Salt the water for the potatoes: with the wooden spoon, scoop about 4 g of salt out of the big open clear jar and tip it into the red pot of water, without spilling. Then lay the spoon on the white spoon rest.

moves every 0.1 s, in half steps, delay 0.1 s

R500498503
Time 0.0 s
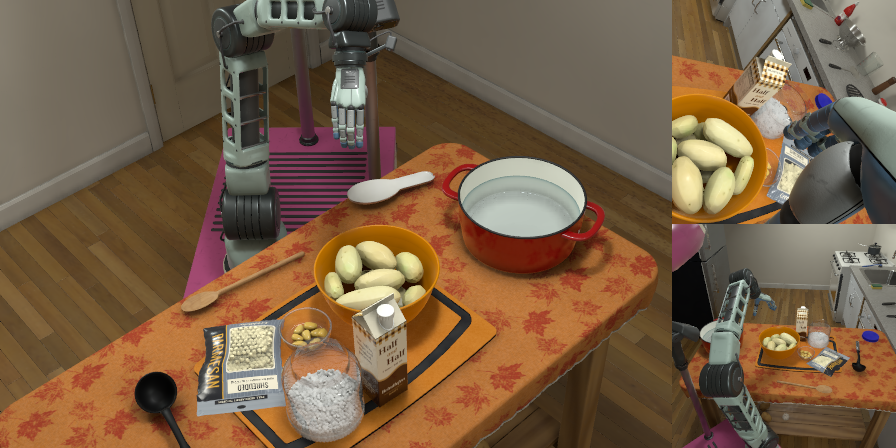C542 R493774624500600500493500400081t513490603i518589604m503590605r489590602l476588586e430773721

Rm500499500
Ri498500500m500484499r500491501l500498501
Ri496500500m500463488r500464495l502480506
Ri496500500m501452468r502446473l505455497
Ri497500500m502463463r502455456l506448474
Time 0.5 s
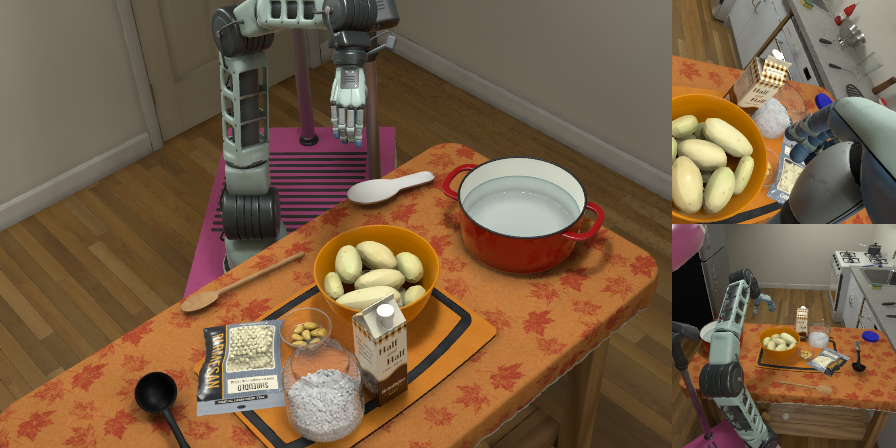C542 R493774624500600500493500400074t513490603i515589604m503564600r489568602l477577590e430773721

Rm502482472l504465460
hold
Rm500498494l500499486
Rt500501500m500500495r500500495l500501495
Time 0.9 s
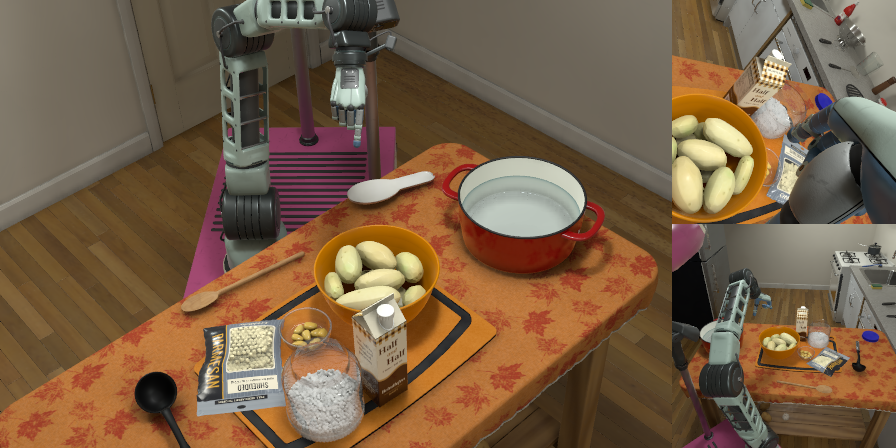C542 R493774624500600500493500400061t513490603i513589604m505536567r491533560l482533553e430773721

R499502498500502500500t500508501i499492501
R496504495500508500500t500511498i499489497
R492510494502516499500t500514492i500487493
R486518493504526499500t500513487i501488487
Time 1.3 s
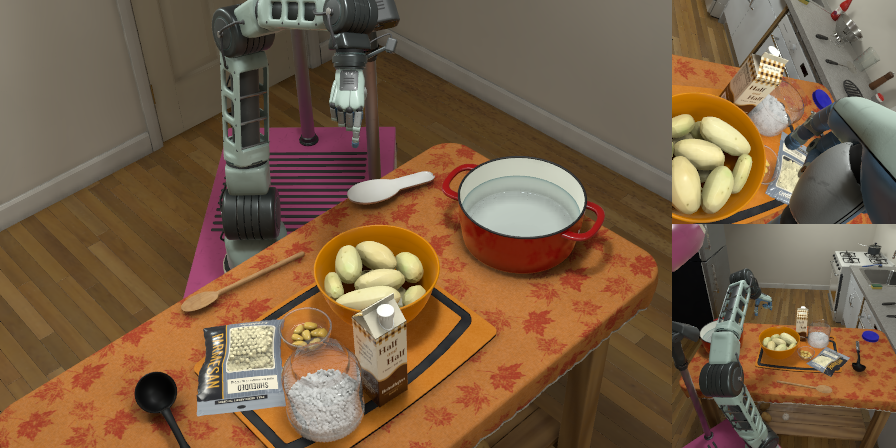C542 R493775624500600500489500401047t513498603i512579604m505537562r491533555l482533550e431773721

R481524493504532499500t500510488i501490489
R478528489504536499500t500511493i500490494
R477532491504538499500t501510497i501490498
R474532491504538499500t500505499i500496499
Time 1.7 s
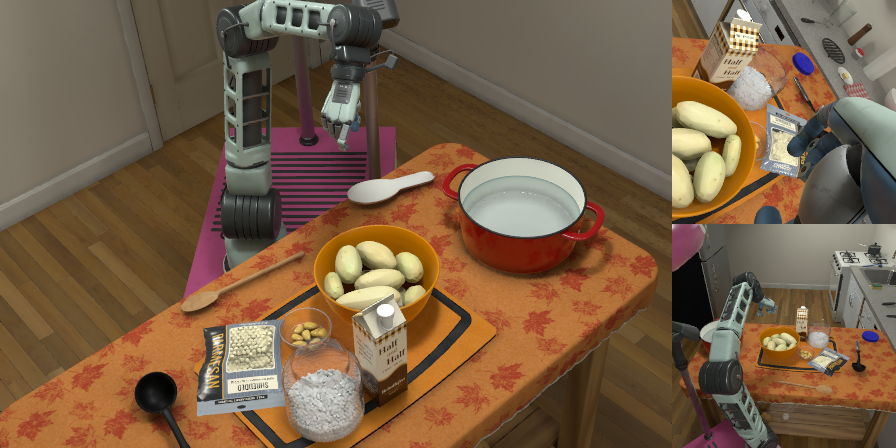C542 R488781621502600504464504407026t513513591i513565592m505537562r491533555l482533550e433773720

R472532495503536500500t501512497i502489496m500500498r500501498l501500498
R472534495503536500500t500501500i500498500m500500501r500501500l501500500
R472536497503538500500m500500501
R472536497503538500500t500498501r500500501
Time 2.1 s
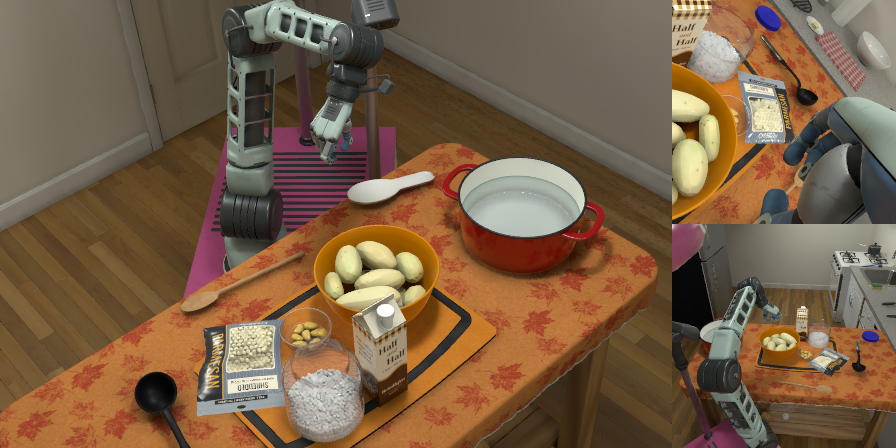C542 R482789620504600505439506421013t514521590i514557590m505536562r491534555l482533549e436774720

R472536497503538500500t500506498i501492497m500500499r500500499l500500499
R471536496503538500500t500501500i500499500m500500499r500499500l500499500
R470538499500536500500i500501501m499500500
R470540502500536500500m500500501r500500501l500500501
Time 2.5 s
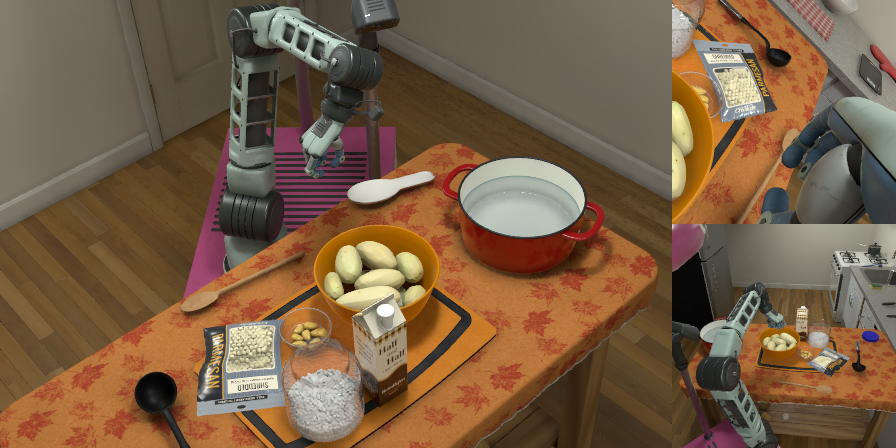C542 R476797619505600506419508442011t514522589i515555590m505536562r492534555l482533549e439774719

R470540502501538502500
R470540502501538502500i500501500
R470542504500538500500
R470542504500538500500
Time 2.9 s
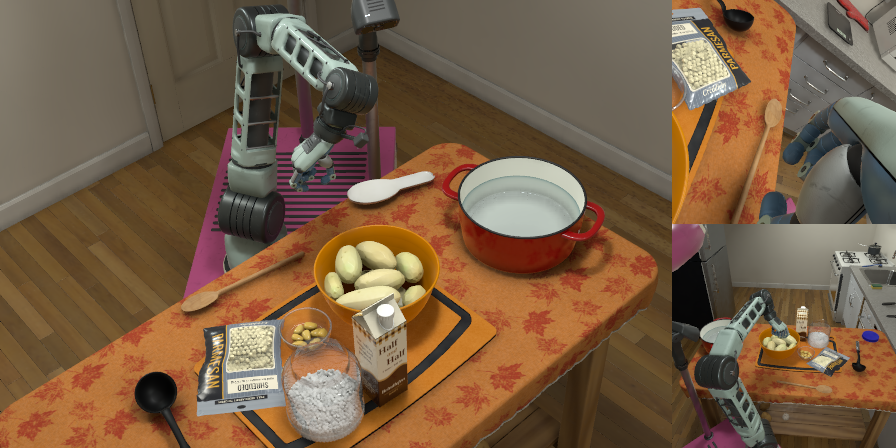C542 R470806619507600504406508467015t514520590i514559592m505536563r492534556l482533550e441774719

R468542506500538500500
R470542507498536501500
R471542506498538501500
R471542506498538501500
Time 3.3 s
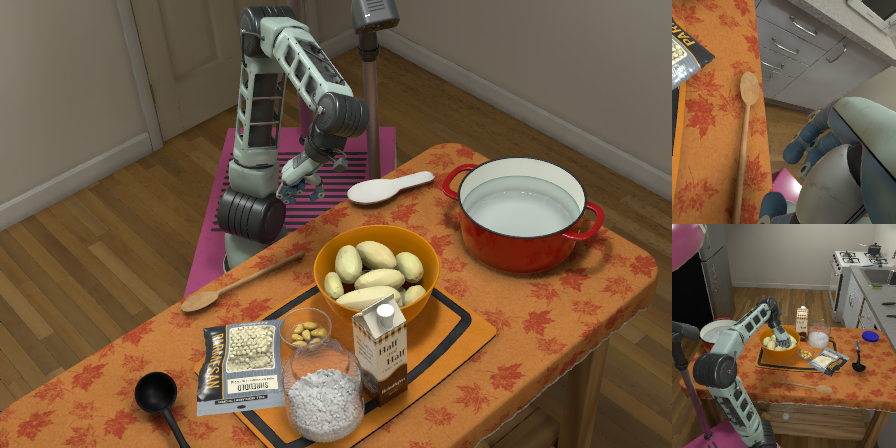C542 R463816620507600501400507496016t514520590i514559592m505536563r492534556l482533550e445775719

R471542506498536501500
R471544509498536501500
R472544510500538500500
R475544510498538501500
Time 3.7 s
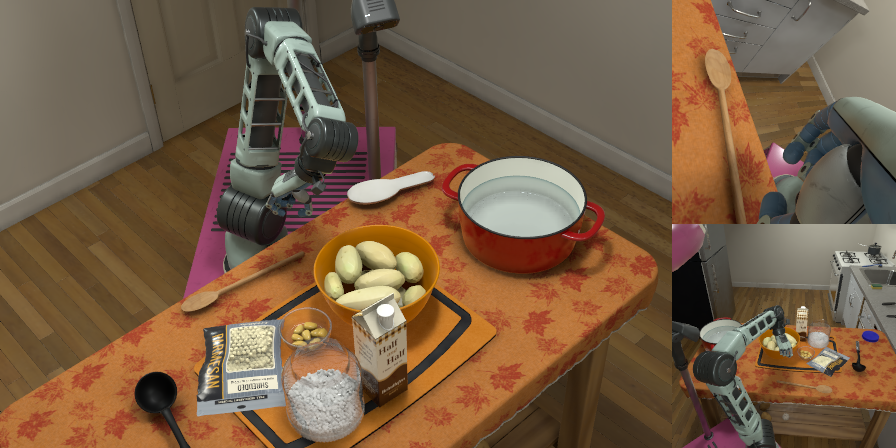C542 R456826621506600498403507524016t514520590i514559592m505536563r492534556l482533550e447775718

R474546509498538501500
R475544510498538501500
R475544510498538501500
R478546511497538503500
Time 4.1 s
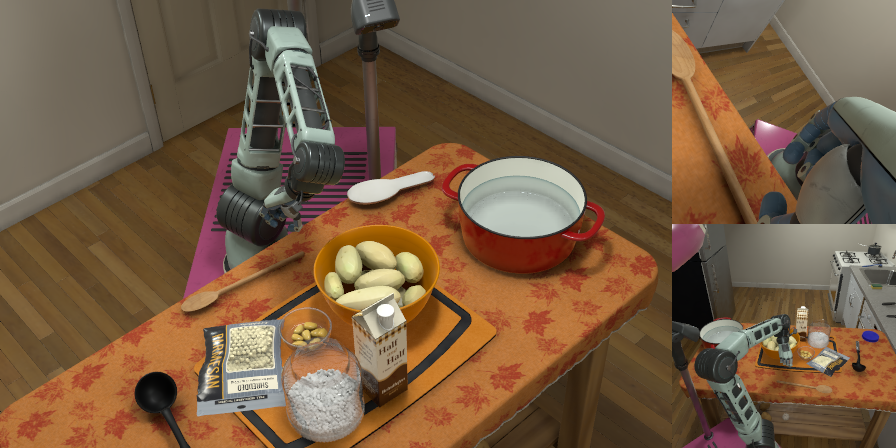C542 R451837623505600496414506551016t514520590i514559592m505536563r492534556l482533550e450775715

R481546511497536503500
R479546512498536501500
R481544511498536501500
R485544510497534503500
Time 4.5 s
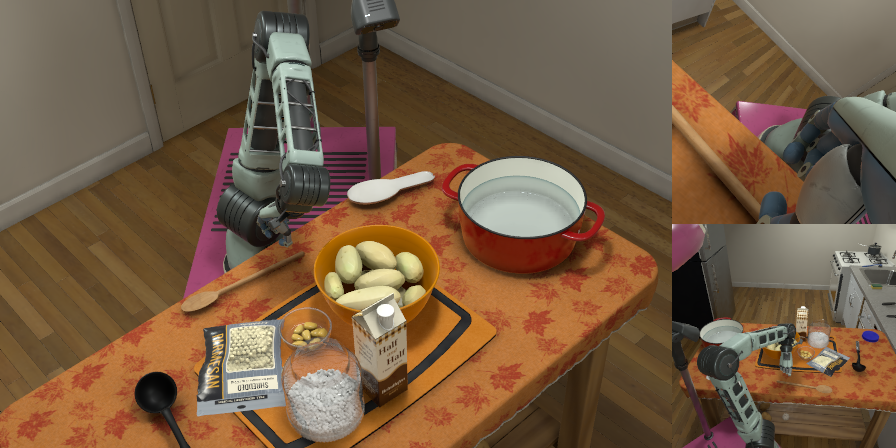C542 R446847625502600493432506573016t514520590i514559592m505536563r492534556l482533550e452775712

R489536509497526503500
R492526506498516501500
R495516504499508498500
hold
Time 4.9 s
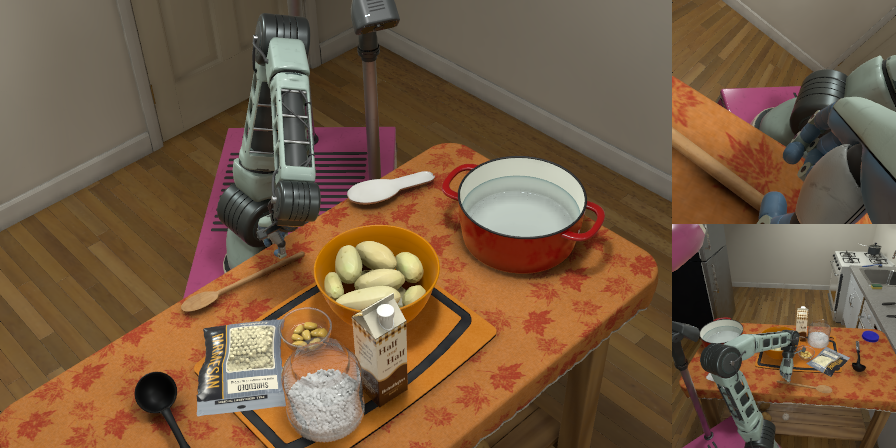C542 R444855626499600491445507584016t514520590i514559592m505536563r492534556l482533550e453775709

hold
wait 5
R501500502
R501510502
R502522499
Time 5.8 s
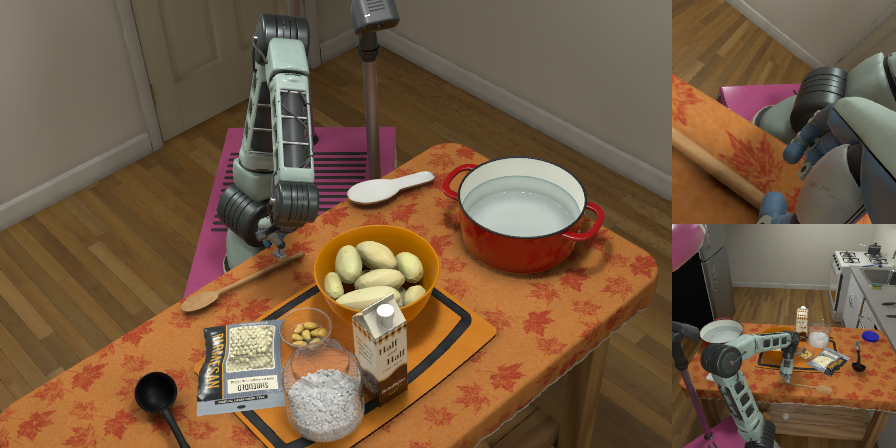C542 R444856626499600491446507584016t514520590i514559592m505536563r492534556l482533550e453775709

R502530496
R503536497
R503532500
R500524500
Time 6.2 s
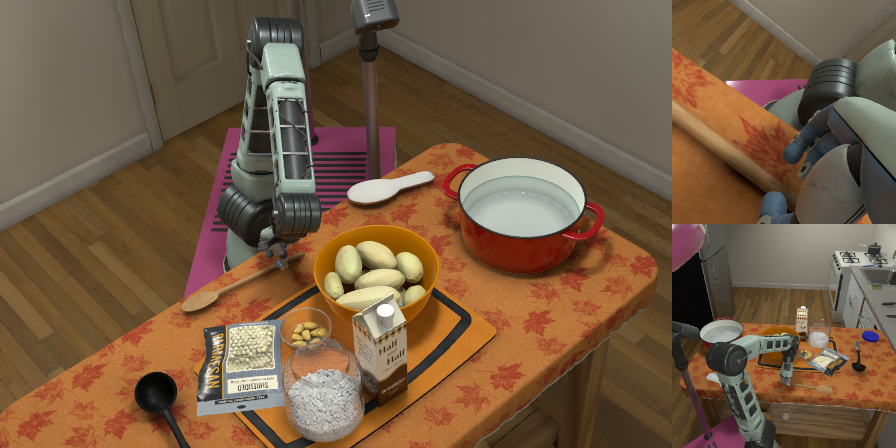C542 R444863625499600491446507584016t514520590i514559592m505536563r492534556l482533550e450774705

R498514501
R500506503
R501502502
R501502502
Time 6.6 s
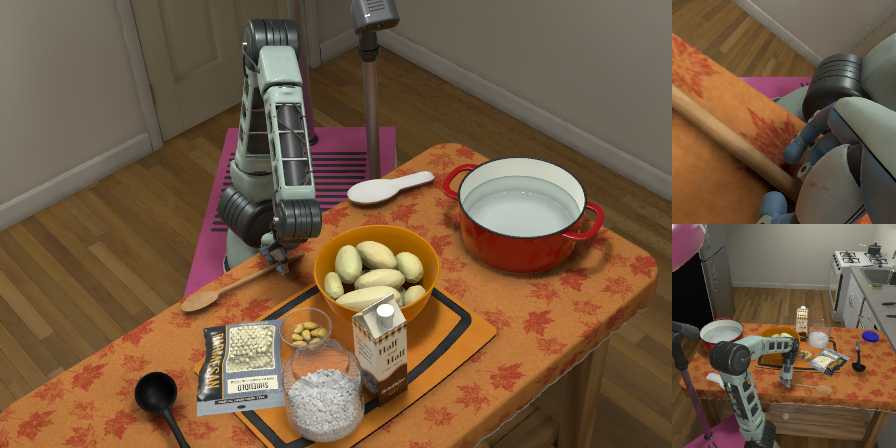C542 R444866625499600491446507584016t514520590i514559592m505536563r492534556l482533550e448773702

R500504503
Rt501505500i500495500
R500500500
Ri501495500
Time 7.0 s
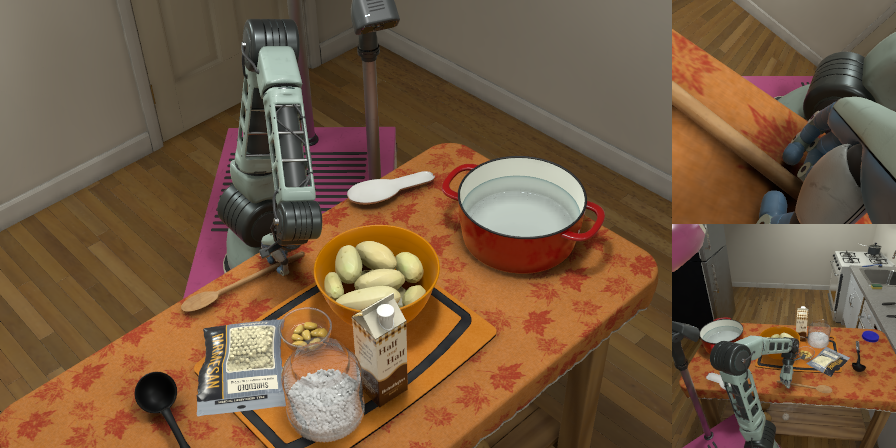C542 R444867625499600491446507584013t514522590i514557592m505536563r492534556l482533550e447773702

Ri501495500
Rt500501500i501495500
Rt500501500i500495500
Rt500502500i500495500
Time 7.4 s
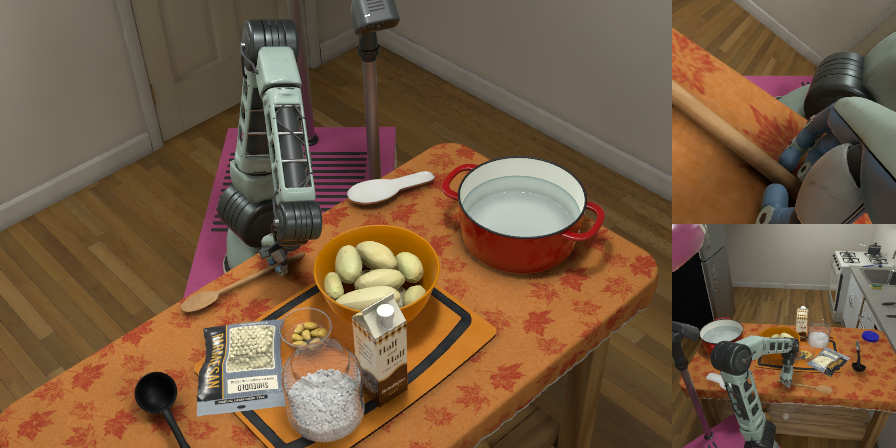C542 R444867625499600491446507584006t515525590i515551592m505536563r492534556l482533550e447773702

Rt500503500i500495500
Rt500503500i501495500
Rt500499500i500499499
R500502503t501507496i502492494m500500498r500500498l500500499
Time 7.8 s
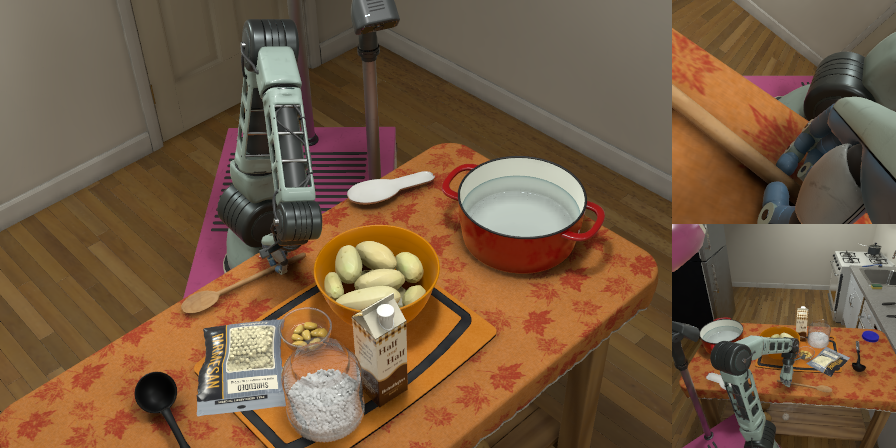C542 R444867625499600491446507584003t515527591i515547593m505536563r492534556l482533550e447773702

Rt502515491i503486489m500500497l500500498
Rt503520488i504483487r500500497l501500498
R500502500m500500497l501500498
Rt503520488i504481487m500500497r500500498l501500498
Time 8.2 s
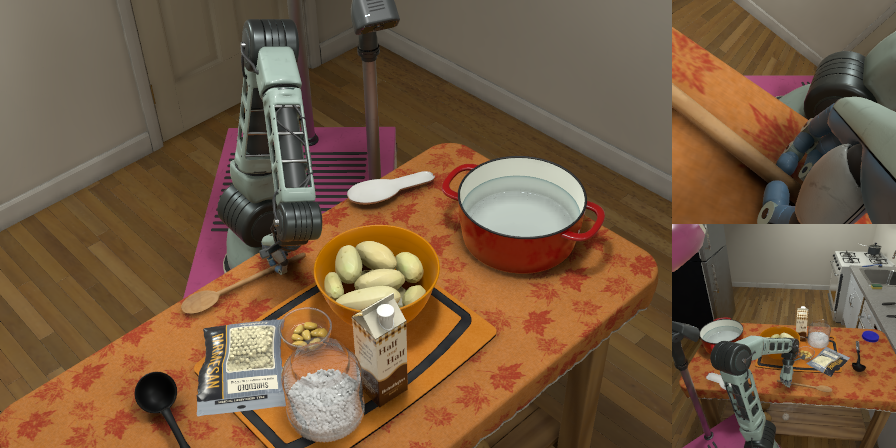C542 R444867625499600491446507584002t515527590i516547591m505537560r492534553l482533548e447773702

Rt502520488r500500498
R500502503t502519489m500500497r500500498l500500498
Rr500500498l500500498
hold
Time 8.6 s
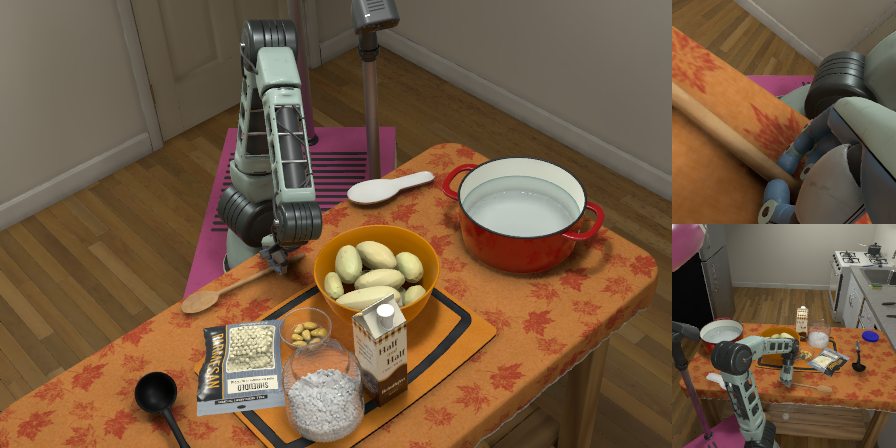C542 R444868625499600491446507584001t515528590i516546592m505537556r492533551l482533546e447773701

Rm500500498r500500498l500500498
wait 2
R500488503m500501498r500501499l500501499
R500472503
R498444504500494500500
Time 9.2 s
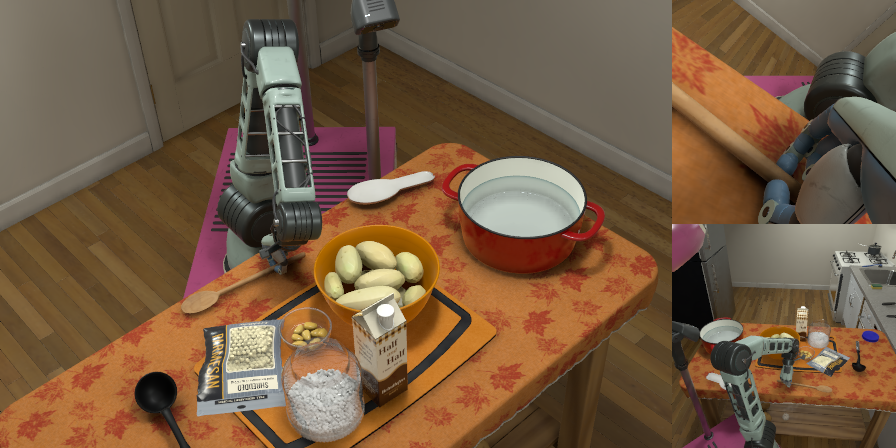C542 R444867625499600491446507584001t515528590i516546592m505537554r492534549l482533544e447773702

R494420505500486500500
R488404507500476500500t502520488r500501499l500501499
R484402508502468499500
R481410505502464499500
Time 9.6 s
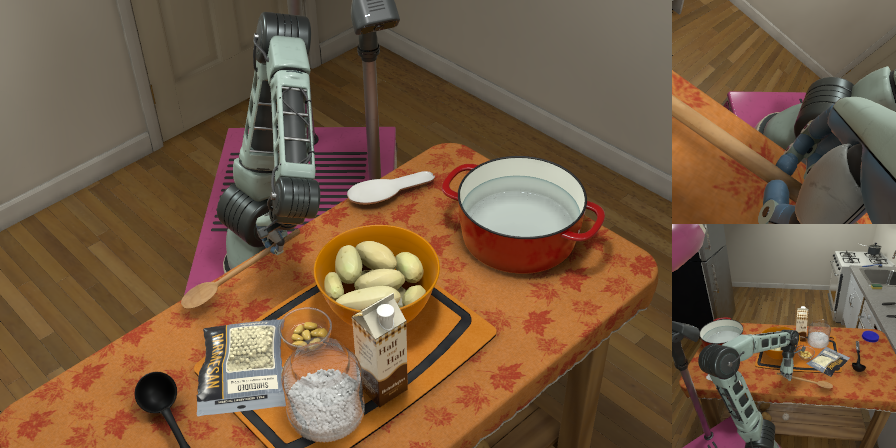C542 R443851626501600491437507578002t515528590i516546592m505538553r492534548l482534543e454776712

R480422501503464500500
R479430497503464500500t502520487r499501499
R480438491503462500500
R478442487503462500500
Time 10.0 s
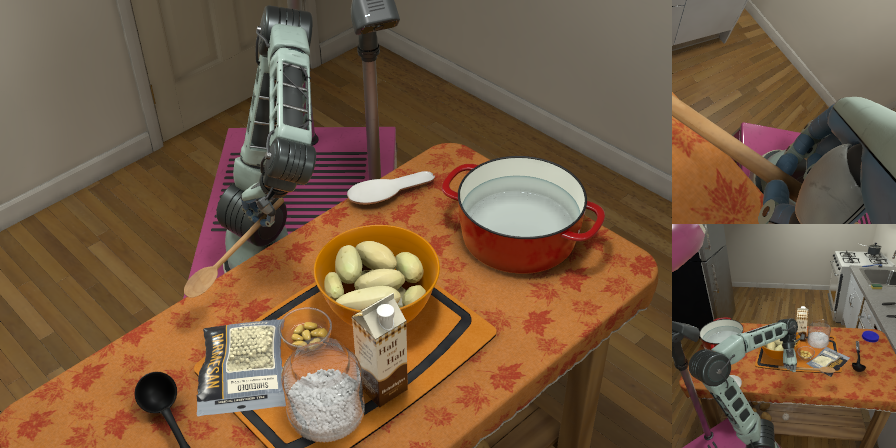C542 R438833626504600494419507558002t515528591i516546592m505538553r492535547l482535543e453777720

R479444481503462500500
R480448475504462502500
R480450473504462502500
R482452468504464502500
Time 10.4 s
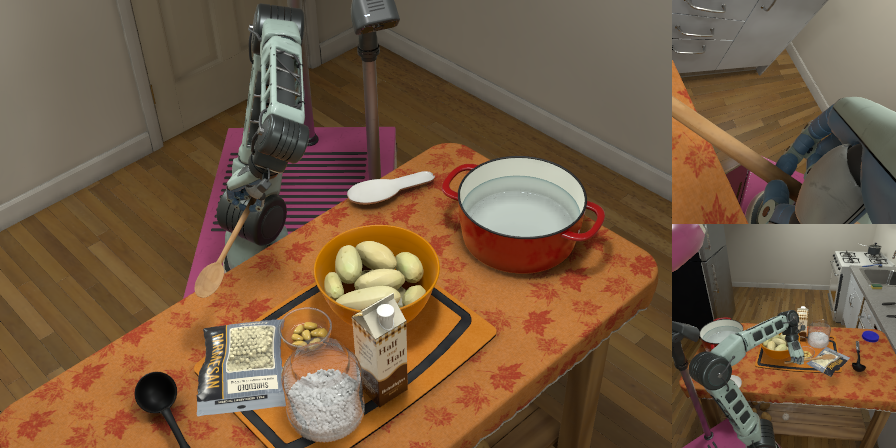C542 R434821622505600499405506532002t515528591i516546592m505538553r491536547l482535543e449776721

R484452462504464502500
R485454457504462502500
R486456455504462502500
R486458449504464502500
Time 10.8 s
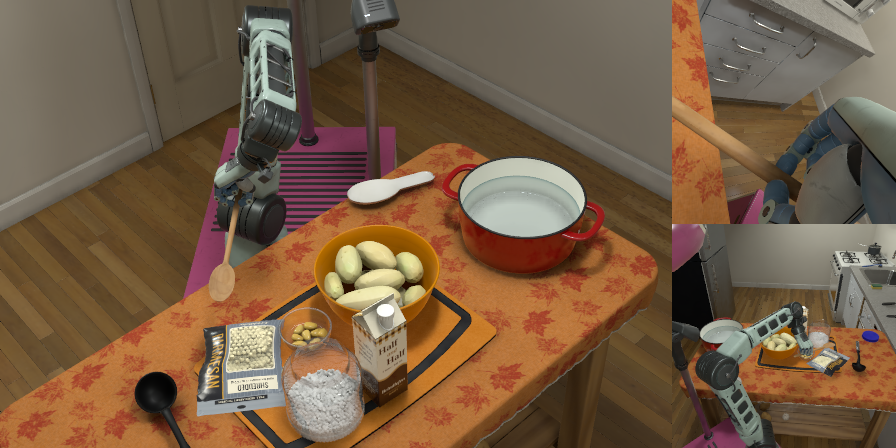C542 R430810614504600504400504504002t515528591i516546592m505538553r491536547l482535543e443774717

R490458444504464502500
R493458438505462503500
R493460435505462503500
R495460431505464503500
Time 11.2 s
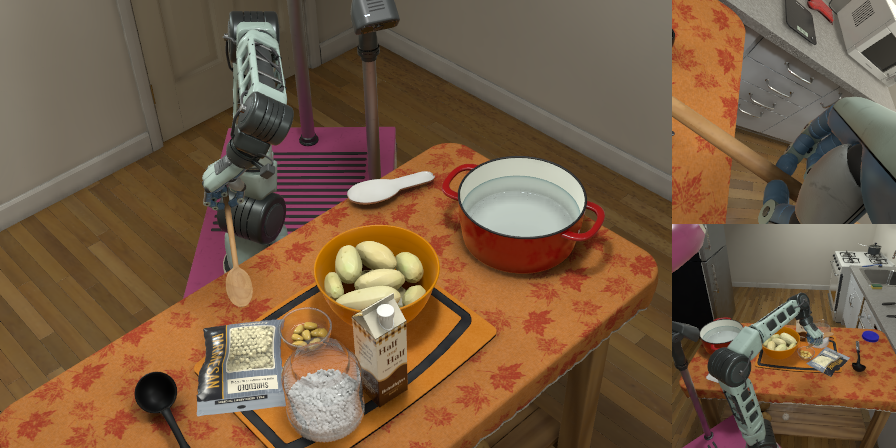C542 R427801601501600509403503476002t515528591i516546592m505538553r491536547l482535543e437772708

R498460429505464503500
R501464426505462503500
R504464424505462503500
R507466421505464503500
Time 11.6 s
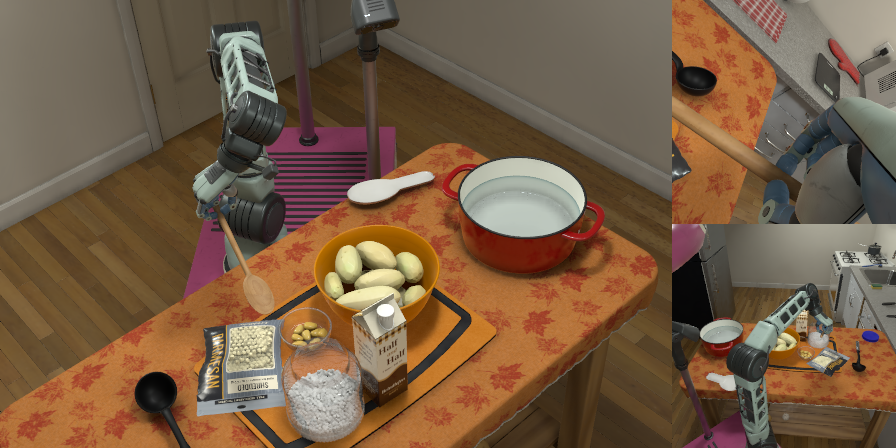C542 R426793585495599514414502449002t515528591i516546592m505538553r491536547l482535543e429771694

R509468417507464505500
R512470417507464505500
R513472416507464505500
R516474416507464505500
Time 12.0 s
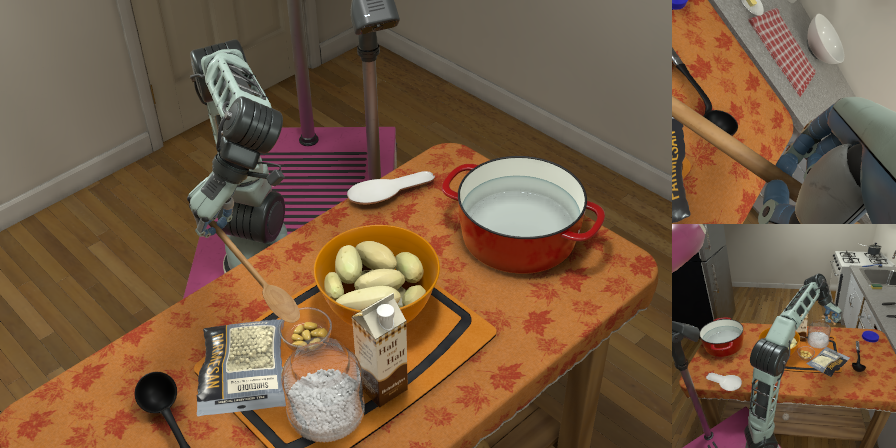C542 R428786567487598517431503428002t515528591i516546592m505538553r491536547l482535543e422772675

R521476415507462505500
R523482416507462505500
R525488417508464504500
R525496427508468504500
